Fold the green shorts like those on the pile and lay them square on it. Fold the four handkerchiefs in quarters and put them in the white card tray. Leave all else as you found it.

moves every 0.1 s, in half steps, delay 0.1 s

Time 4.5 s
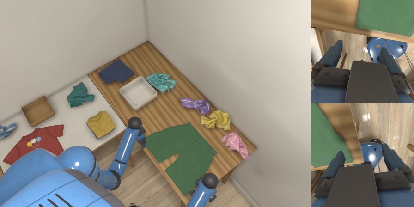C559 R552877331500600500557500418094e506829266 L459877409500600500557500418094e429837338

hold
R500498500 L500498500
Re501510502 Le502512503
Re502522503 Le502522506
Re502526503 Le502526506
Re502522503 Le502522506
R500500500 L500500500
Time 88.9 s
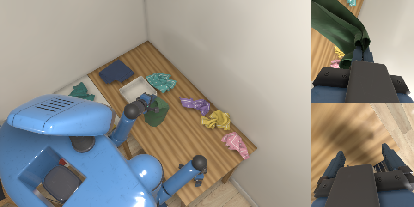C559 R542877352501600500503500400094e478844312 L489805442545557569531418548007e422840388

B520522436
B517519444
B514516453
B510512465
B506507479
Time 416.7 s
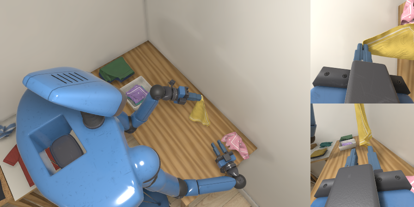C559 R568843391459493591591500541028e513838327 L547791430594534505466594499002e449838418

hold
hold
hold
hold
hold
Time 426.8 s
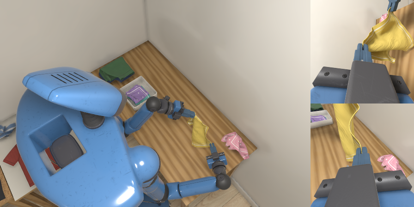C559 R563840384494535594595474516002e491844324 L538806412588547496453586479002e438842411

R500492452491500475500 L490524473492500505500
R498490452491498475500 L490522473492500505500
R498490452491498475500 L490522473492498505500
R498490452491500475500 L491524470492500505500
R499490453492500477500 L492524469492500505500
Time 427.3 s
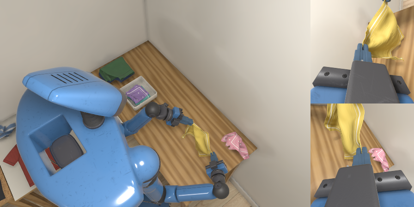C559 R563838370503543590586453520002e488844322 L535813405585552493449581472002e433843410

R497490454491500475500 L493524471492500505500
R497490454491500475500 L493524471492500505500
R497488454491500475500 L492524469492500505500
R495488456489498476500 L494524468492500505500
R495488456489500476500 L494526468493500507500
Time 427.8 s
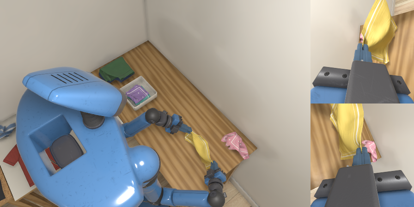C559 R562835357514549586572436524002e485845322 L533820396583555489444576466002e429844408

R495488456491500475500 L494526468493500507500
R497488457491500475500 L494526468492500505500
R496488457491500475500 L494526468492500505500
R495488458492498477500 L495524470492500505500
R496488464493498481500 L496520474493500504500
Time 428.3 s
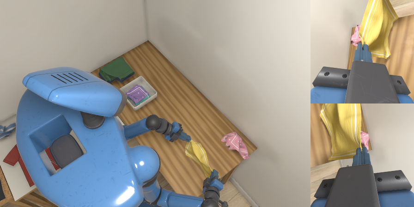C559 R561831345526551582555422531002e483845321 L532827387579559485440570460002e426844408

R498492475494500487500 L495514482495500503500
R500496488497500492500 L498506489
hold
hold
hold
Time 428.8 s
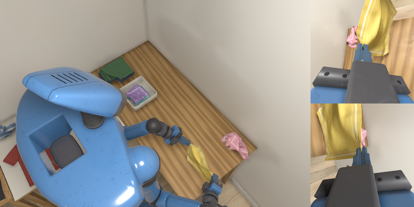C559 R560830340530551580548419534002e483845321 L531830384578560483439567458002e424844407

hold
hold
L500500500
hold
hold
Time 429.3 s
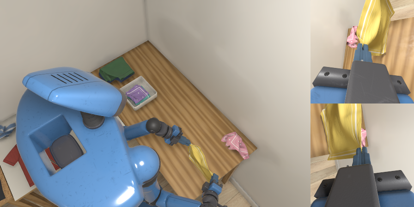C559 R560830340530551580548419534002e483845321 L531830384578560483439567458002e424844407

hold
hold
hold
hold
hold
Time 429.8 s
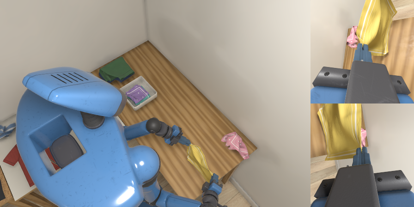C559 R560830340530551580548419534002e483845321 L531830384578560483439567458002e424844407

hold
hold
hold
hold
hold
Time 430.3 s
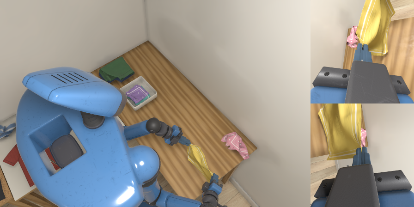C559 R560830340530551580548419534002e483845321 L531830384578560483439567458002e424844407

hold
hold
hold
hold
hold
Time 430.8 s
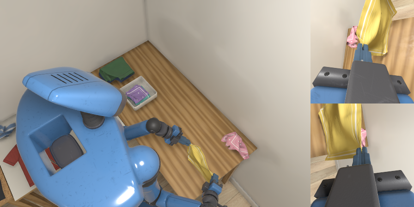C559 R560830340530551580548419534002e483845321 L531830384578560483439567458002e424844407

hold
hold
hold
hold
hold
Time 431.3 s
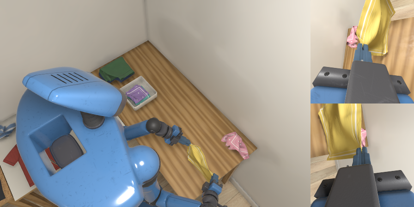C559 R560830340530551580548419534002e483845321 L531830384578560483439567458002e424844407

R497510495498500501500 L492508503
R495520492498500504500 L487520506
R497524495498500504500 L490526504
R501526502 L497526502
R505522504498500501500 L501522502
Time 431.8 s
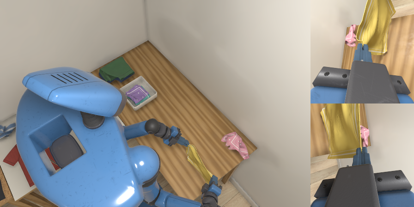C559 R560834339529553579550421535002e481845321 L529834385578560483439567458002e420845408

R511518507 L509518506
R533516522496500505500 L530516521498500501500
R554516537494500509500 L550516534498500504500
R563520543493500512500 L562518541498500504500
R564524545493502511500 L563522543498500504500
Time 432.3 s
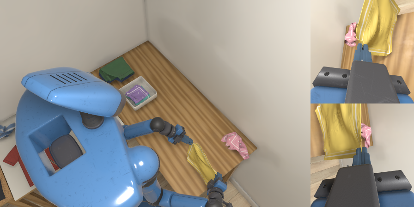C559 R570840347525558577555426538002e488844320 L539840391577561482438566457002e425844409

R562528541492502510500 L559530541498500504500
R558534539492500510500 L552536538498500504500
R551540536492500510500 L549538535498500504500
R548542534493502507500 L545542533498500504500
R544544529494502506500 L540544529497498502500
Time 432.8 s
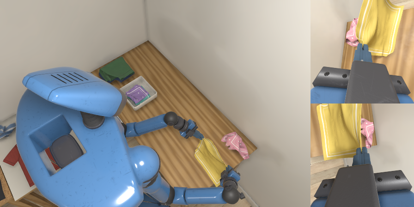C559 R585849357520565573561433543002e499842321 L553849401575564480435562456002e435842410

R538544523495500508500 L536542527497498502500
R532540520496500505500 L531538523498500504500
R526534519497502502500 L526534519499500503500
R520528513 L519530514
R513522509498500501500 L514520510
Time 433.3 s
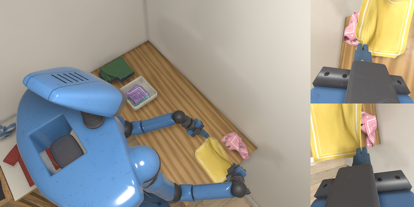C559 R594861363517569571564438545002e506840323 L562860407573565479434559454002e442841412

R505510504 L506510506
R501502502
hold
hold
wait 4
R499506498 L500506500
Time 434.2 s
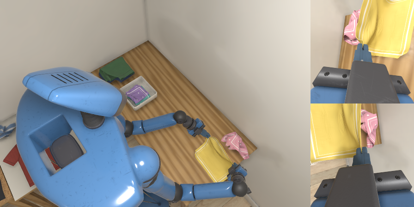C559 R596863364517569570564438545002e508840323 L564862409573565479434560454002e443840413

R497514495500502500500 L502514499500502500500
R496522493500504500500 L504522500500504500500
R496526493500504500500 L504526500500504500500
R493530493500504500500 L502530499500504500500
R492530491500504500500 L499530498
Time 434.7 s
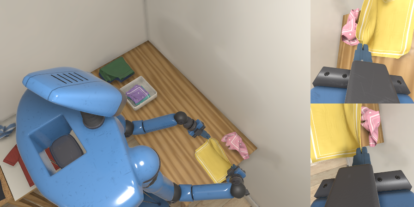C559 R595868363518569570565438544002e505841323 L564867408572565478433559456002e443840413

R489528490 L493528497500502500500
R487526491502500499500 L489526493
R486526492 L486526490502500499500
R485526491 L485526488
R484524489501500497500 L484526489
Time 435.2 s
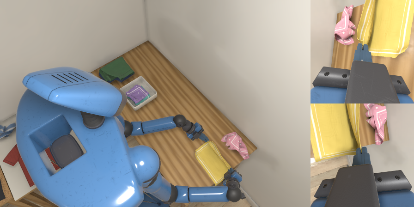C559 R592876361520568570566437542002e501842322 L563875407572565477432560457002e441841412

R483524487 L482524490501500497500
R481522488501500497500 L481522488
R481520488502500496500 L480520487
R480520487502500496500 L481518488
R480520487502500496500 L481520488502500499500
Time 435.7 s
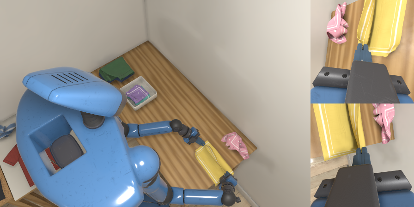C559 R587882357522567571564435541002e495843322 L558882404573564477433561458002e435842411

R478520488502500496500 L480520487
R478518488502500496500 L478518488
R480516487502500496500 L477518486501500497500
R480516487502500496500 L479516485
R483514487 L482514490502500499500
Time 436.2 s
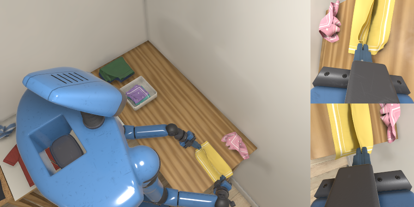C559 R581888354524564573562432539002e488844322 L552887400574563478434562458002e429844410

R486510492502500499500 L489508493
R493504497
L499502498
hold
hold
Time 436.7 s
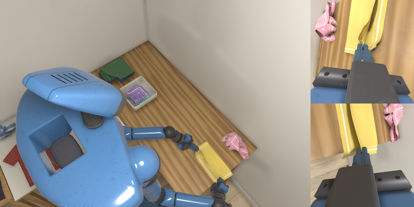C559 R578890352525563574561430539002e485845322 L549889398574563478434563459002e426844410

hold
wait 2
L498500501499502498500
L497500502498504497500
R499502498499500498500 L496500500495504496500
R499502498501500497500 L496500500494506494500
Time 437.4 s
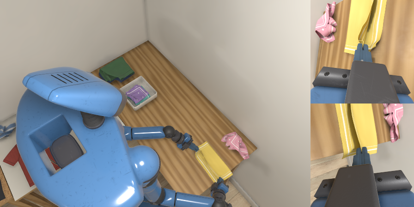C559 R578890352525563574561430539002e485845322 L549890398575562476435564459002e425844410

L497502502494506494500
L497502502494506494500
R500502500 L497502502495506496500
L495500503495506496500
R499502498 L497500502495506496500
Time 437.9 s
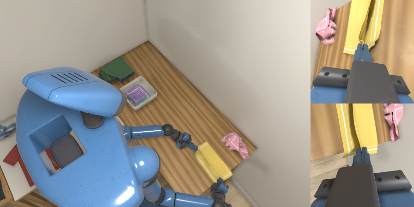C559 R578890352526562574560430538002e485845322 L548890399576557469435564459002e424844411

R499500498502500499500 L498500501496504498500
hold
R500500500
hold
hold
R500500500499500498538 L498500501499500498532
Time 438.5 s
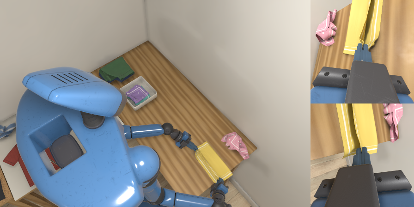C559 R578891352526562574560429538002e485845322 L547890399576555465435565459002e424844411

R500498500
hold
L500498500
hold
hold
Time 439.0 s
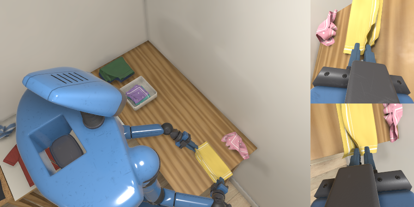C559 R578890352527562574559429538027e484845322 L547890399577554465436565459029e424844411

hold
hold
hold
R500496500 L499498498
L499496498
R496496498 L496496498
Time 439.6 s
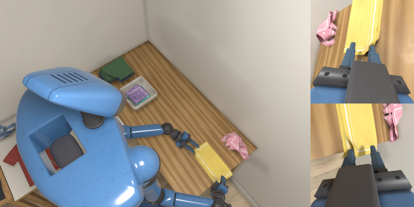C559 R578890352527562574559429538040e484845322 L547890399577554465436565459034e424844411

R491496494 L490496495
R478496481 L475496487
R467496467 L459496481
R465486460 L450486482500500500500
R472478463 L454476487
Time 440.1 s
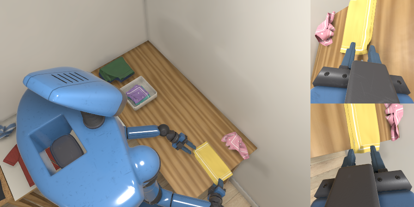C559 R572888345527562574559429538040e479845323 L539888396577554465436565459034e415845410

R486482478 L474482493
hold
hold
hold
R500500500
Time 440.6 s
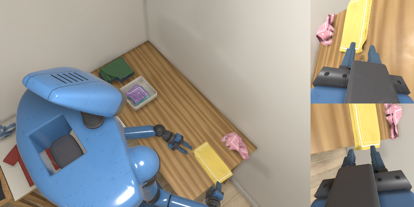C559 R570886342527562574559429538040e478845323 L536886395577554465436565459034e411845409

hold
R497498499
hold
hold
R500500500
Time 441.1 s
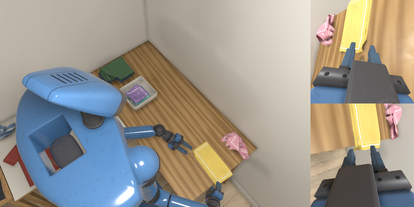C559 R570886342527562574559429538040e478845323 L536886395577554465436565459034e412845409

hold
hold
R502500499500504507520 L496498505501500502506
R503500498498508515500 L492496510502498503500
R508502497496512524500 L488492515502496506500
R510502496497518528500 L487490520503496508500
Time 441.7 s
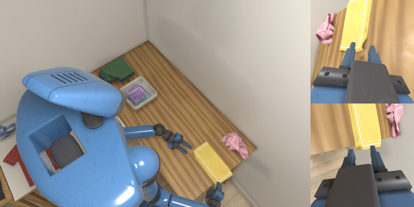C559 R570886342524565572566434536040e480845322 L535885396576556466435564459034e410845409

R511502495496520531500 L487490520503496508500
R510502496494518532500 L485492521503496508500
R510502496496518531500 L485490521503496508500
R510502496496518531500 L484490520503496508500
R510502496496518531500 L484492520503496508500
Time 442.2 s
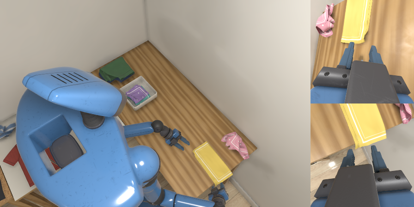C559 R573887341517573566586456525051e485845321 L531883402573562470432560458040e409845409

R510502496496518531500 L487490520503496508500
R508502497496518531500 L487490520503496508500
R508500497494518532500 L485490521502496506500
R510500496494518532500 L485490521502496506500
R510500496495518529500 L485490521503496508500
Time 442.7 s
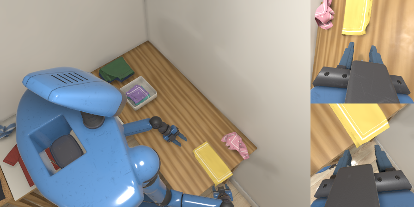C559 R576888340505579561598486510060e494843320 L527880407569567474430556456040e407845408

R508500497496518531500 L487490520503496508500
R508500497496518531500 L484490520503496508500
R509500499496518531500 L484490520503496508500
R509500499496518531500 L485492521504496510500
R508502502496518531500 L484492531505496511500
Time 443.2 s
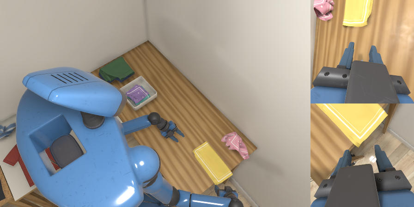C559 R578888339491581558598516492060e504841319 L522877413565573479427552455040e407845408

R509504506496518531500 L480492543504494514500
R509508514493518530500 L476492556505490516500
R507512519493518530500 L472494565507490519500
R508512521496520531500 L470494569507490522500
R508512521496520531500 L470494569507488522500
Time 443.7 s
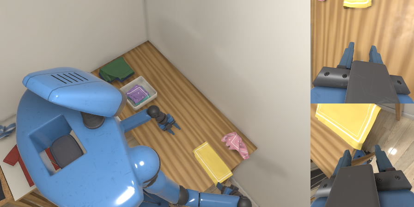C559 R580890342477579557586544474060e515837319 L516875426555582487424543452040e410845408

R508512521496518531500 L471494570508488521500
R508512521496518531500 L470494569508490523500
R508512521495518529500 L469494570508490523500
R509510522495518529500 L470494571507490522500
R511510521496518531500 L470494569507488522500
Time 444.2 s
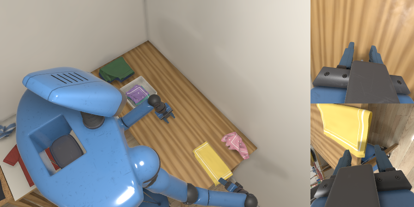C559 R583894348465572559563565458060e526831319 L508874446538593497421530446040e419845412

R510510520495518529500 L471494566508488521500
R508508516496516524500 L475494554506492517500
R505506511498512515500 L483494537506494513500
R502502506500506507500 L491498520
R498500501499500503500
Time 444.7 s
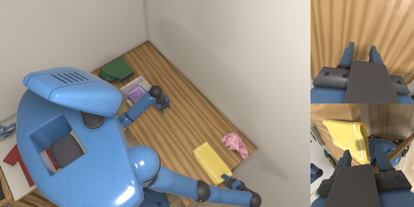C559 R585896353457565563538576448060e540821320 L501872462521598505422520441040e426844418

hold
hold
R499508510503504501500
R496516519504508502500
R489516524
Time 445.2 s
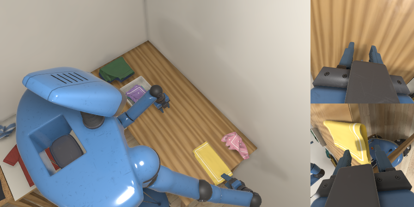C559 R585897355457563564535577448060e541819320 L500872463520598506422520441040e426844418

R484512524
R485506521
R487498517
R492488510
R498478501
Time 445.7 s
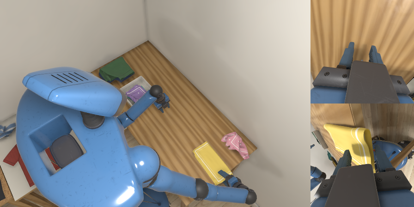C559 R582899360458563565534578447060e536824323 L500872463521598506422520441040e426844418

R501474497
R501476494
R502476496
R501476497
R499480498
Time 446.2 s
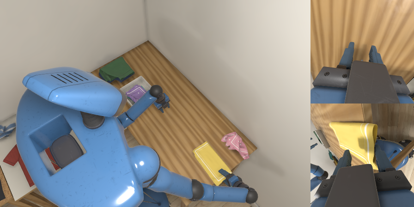C559 R582893360458563565534578447060e532827322 L500872462521598506422520441040e426844418

R500486500
R500492500
hold
hold
R498498501500500500468
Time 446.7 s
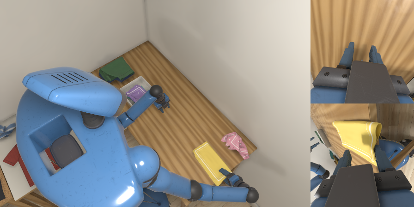C559 R582890360458563565534578447060e530828322 L500872463521598506422520441040e426844418

hold
R500502500
R502508499
R502512496
R503512493
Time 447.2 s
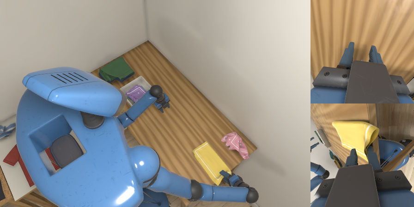C559 R582891360458563565534578447028e531828322 L500872463521598506422520441040e426844418

R504506495
R501502497
hold
hold
hold
R500498500500500500472
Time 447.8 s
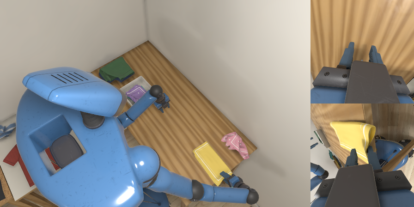C559 R582892359458563565534578447028e532827322 L500872463521598506422520441040e426844418

R500500500
hold
hold
hold
hold
hold
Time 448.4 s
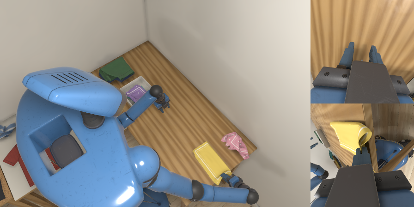C559 R582892359458563565534578447003e532827322 L500872463521598506422520441040e426844418

hold
R502500499
R502504496
R503508493
R505510492
R506508494
